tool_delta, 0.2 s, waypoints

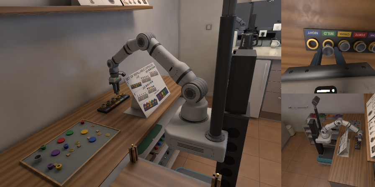R -231 535 1299, 0 100 0, -39 0 -92, 35. Base. Camera 625, -3 40 91, 100 8 0

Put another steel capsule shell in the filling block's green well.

R500500507500500500494 B500500500
